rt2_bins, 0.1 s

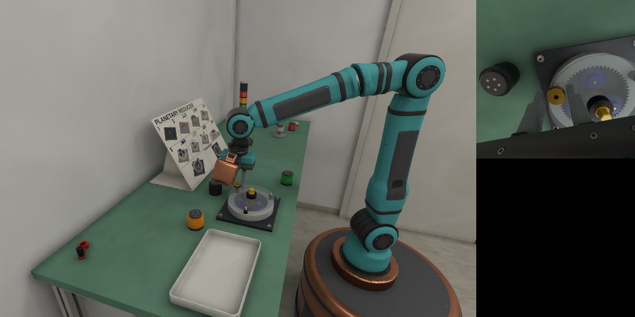R 563 238 71, 0 0 -100, -99 -15 0, 32. Camera 281 969 537, 32 -85 -42, -93 -37 4

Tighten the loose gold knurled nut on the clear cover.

0 128 128 128 128 128 170 181
